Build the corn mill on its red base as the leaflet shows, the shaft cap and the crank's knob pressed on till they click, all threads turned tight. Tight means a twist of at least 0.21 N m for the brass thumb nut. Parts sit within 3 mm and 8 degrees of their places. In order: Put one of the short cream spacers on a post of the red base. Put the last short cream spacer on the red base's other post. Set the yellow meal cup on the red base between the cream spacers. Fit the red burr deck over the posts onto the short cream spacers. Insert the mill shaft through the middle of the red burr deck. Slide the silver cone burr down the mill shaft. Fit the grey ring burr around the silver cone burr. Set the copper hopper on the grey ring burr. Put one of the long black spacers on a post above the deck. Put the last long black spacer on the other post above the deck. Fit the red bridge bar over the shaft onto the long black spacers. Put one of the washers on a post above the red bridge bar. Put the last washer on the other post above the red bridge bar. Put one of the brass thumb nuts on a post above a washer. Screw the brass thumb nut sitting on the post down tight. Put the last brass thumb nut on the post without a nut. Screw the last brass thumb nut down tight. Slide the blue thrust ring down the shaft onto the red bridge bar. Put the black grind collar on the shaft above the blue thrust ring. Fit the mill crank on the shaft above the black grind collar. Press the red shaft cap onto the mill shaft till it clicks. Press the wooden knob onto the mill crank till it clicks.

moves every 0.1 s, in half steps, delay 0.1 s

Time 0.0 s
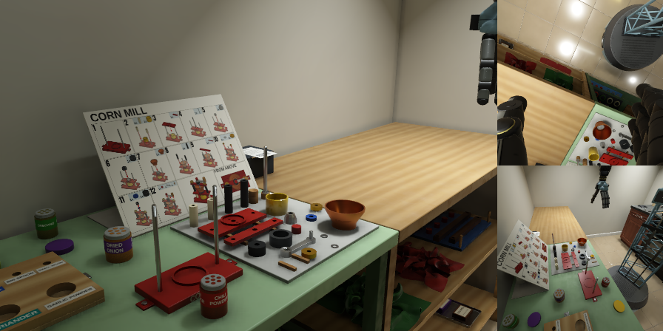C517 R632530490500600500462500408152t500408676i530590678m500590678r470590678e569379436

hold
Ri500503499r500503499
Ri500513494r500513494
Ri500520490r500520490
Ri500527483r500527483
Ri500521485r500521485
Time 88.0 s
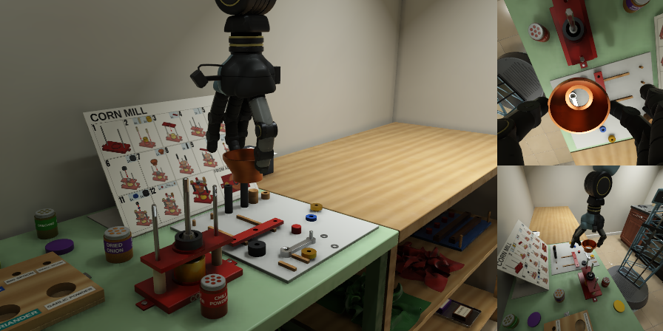C517 R499551449500600500455500589084t500444676i530595676m500551678r470595676e542380417

R413454438e475484445
R418462439e475490450
R427480448500502500500e473502461
R442504458
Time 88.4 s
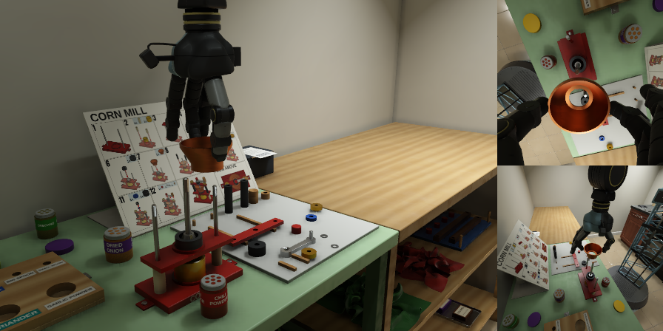C517 R481543436500600500455500589084t500444676i530595676m500551678r470595676e537377405

R464542473
R482574487
R497596497
R500598500
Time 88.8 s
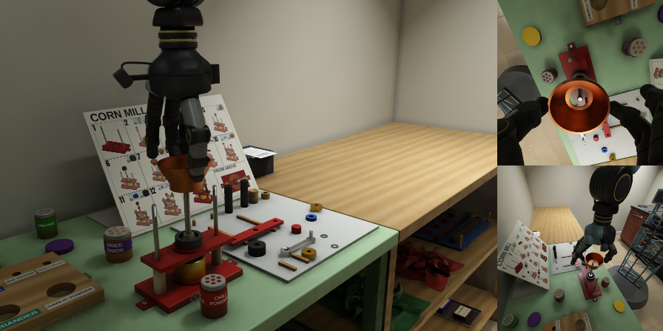C517 R475553432500600500456500590084t500444676i530595676m500551678r470595676e529383403

R503584501
R502562499
R503532501
hold
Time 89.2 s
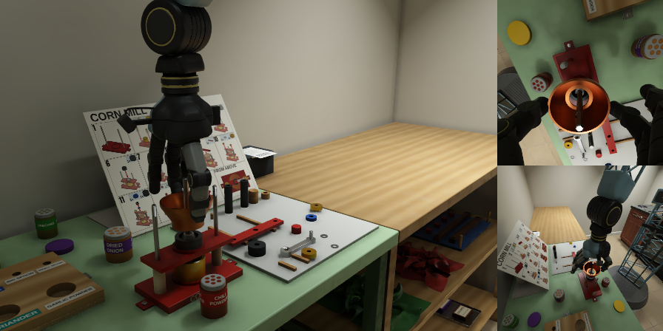C517 R475568431500600500456500590084t500444676i530595676m500551678r470595676e522395407

hold
hold
hold
R506506493509500512500
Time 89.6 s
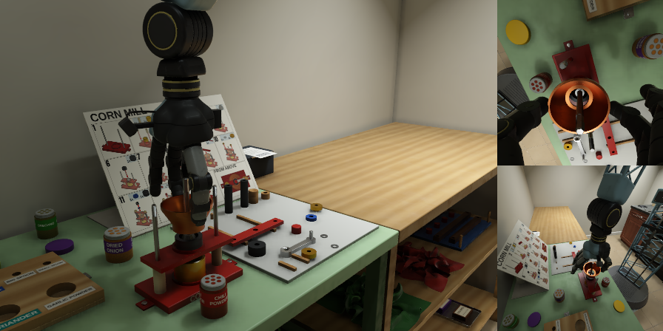C517 R475569432500600500456500590084t500444676i530595676m500551678r470595676e521396407

R513512489517500523500
R516512486518500525500
R511508489513500517500
R505508496507500508500
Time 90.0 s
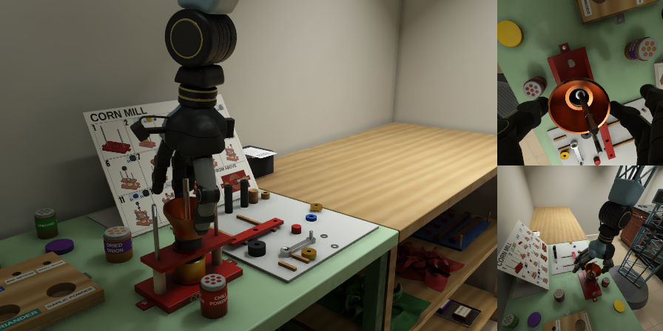C517 R477570430487599510457486589084t500444676i530595676m500551678r470595676e520394403

R499508498
R496504501
R494502507499500498500
R493506511493500492500
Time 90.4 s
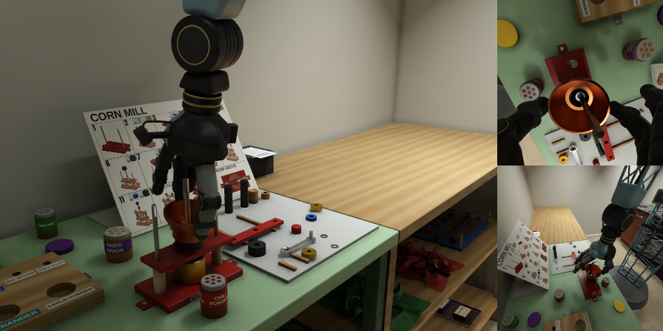C517 R476572430485598512457483589084t500444676i530595676m500551678r470595676e519395401

R491510510486500486500
R493510509483500483500
R493508505486500484500
R496504501489500489500
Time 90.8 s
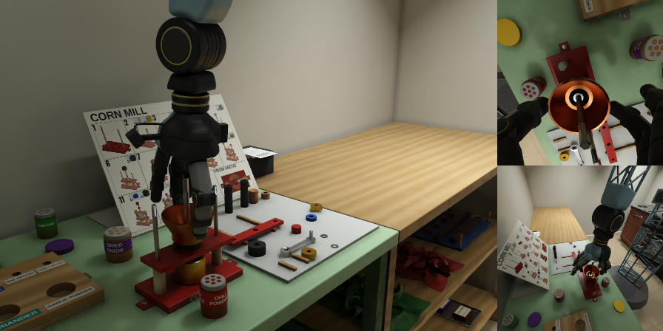C517 R475574432494600503456495590084t500444676i530595676m500551678r470595676e520398407

hold
R500498500
hold
hold
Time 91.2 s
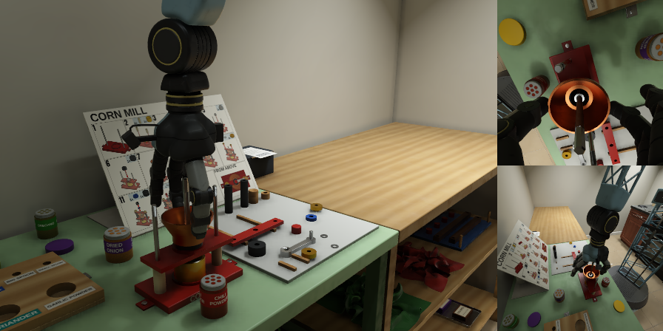C517 R475574432498600500456499590084t500444676i530595676m500551678r470595676e520400410

Rt500508500m500487499
R500500500t500499500m500499500
Rm500501500
hold
Rt500499500m500501500
hold
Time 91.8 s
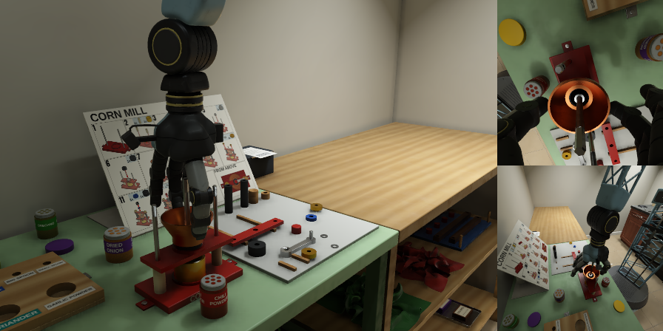C517 R475574432497600500456499590087t500442676i530595676m500553678r470595676e520400410

Rt500498501m500502500
hold
R500492500t500499500
R500480500t500495500i500514492m500504500r500514493
R500470500t500492500i500520489m500507500r500517491
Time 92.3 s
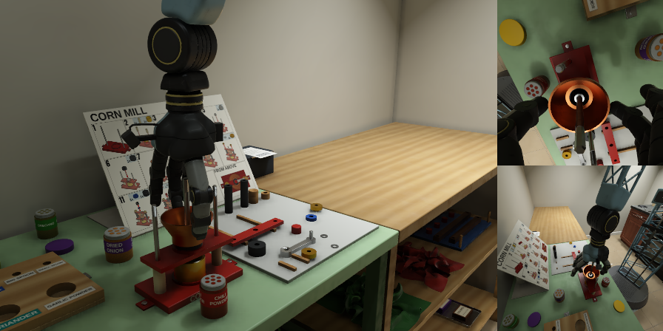C517 R475573432497600500456499590091t500440677i530595676m500555678r470595676e520400410

R502468499t500492499i500520488m500508500r500517490
R502476499i500516489m500505500r500516489
Ri500510492r500513490
Rt500499500i500506494r500509493
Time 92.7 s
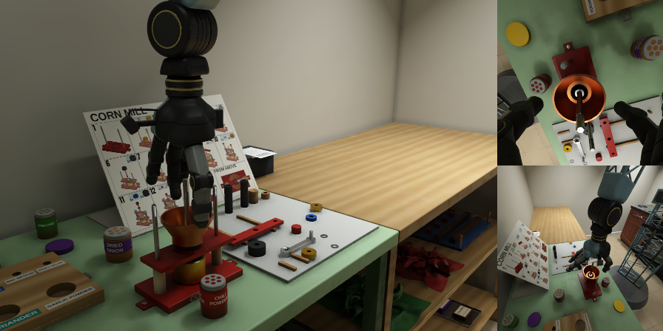C517 R475568432497600500456499590107t500432676i530620661m500562678r470618663e522395408

Rt500502500i500503497
Rt500503500r500502498
R500496500t500503500i500502499m500499500
R500474500t500506500m500495500
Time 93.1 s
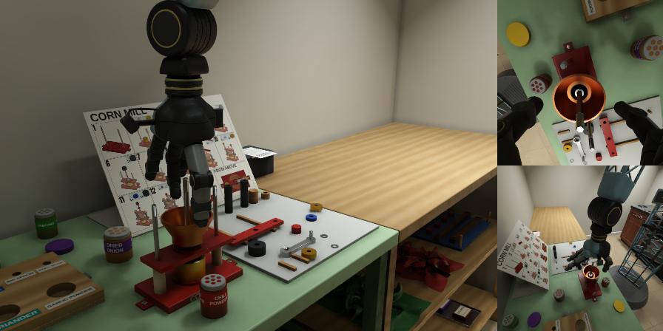C517 R475568432497600500456499590106t500433676i530624657m500562678r470624658e523395408

R501448502t500509500m500492500r500501499
R502424510500506500500t500511500m500489500
R504418522500516500500t500509500m500489500
R507436547500532500500t500507500m500489500
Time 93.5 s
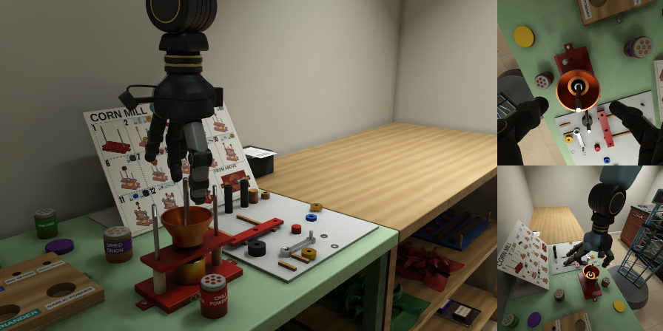C517 R475557433497600500459499591088t500442676i530625657m500553678r470624657e526389406

R513462570499548498500t500506500m500489500
R516488588499558498500t500506500m500488500e507508525
R514502595499564498500t500508500m500488500
R517518596499564498500t500510500m500488500
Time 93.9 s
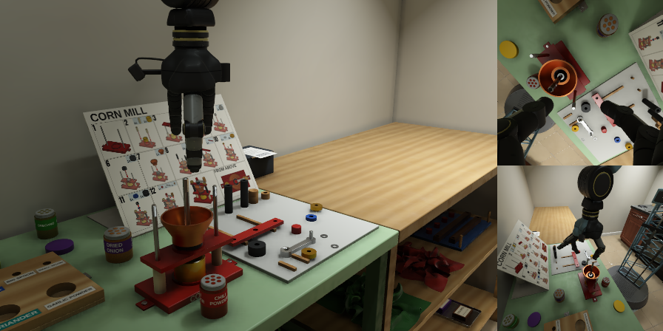C517 R477550447498600501491499600067t500449676i530625657m500539678r470624657e531384407

R516528594500564500500t500511500m500489500
R515536592500564500500t500512500m500495500
R516540594502564499500t500512500m500496500
R518542594502564499500m500499500
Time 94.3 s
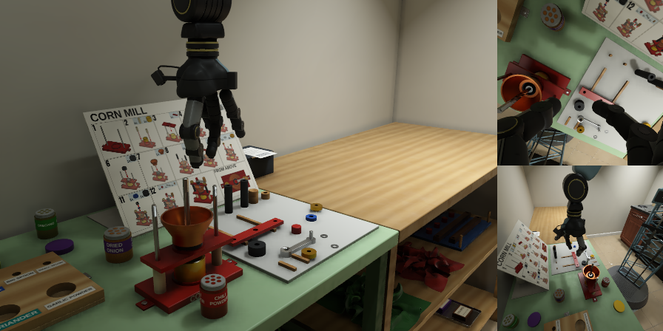C517 R481556466499600500536500593044t500461676i530625657m500528678r470624657e528392414

R515542592502564499500t500508498i500498501m500485496r500497502
R516542594500564500500t500501500i500499500m500499500r500501500
R516542594500564500500t500503500i500501499r500501499
R517544596500564500500t500503501
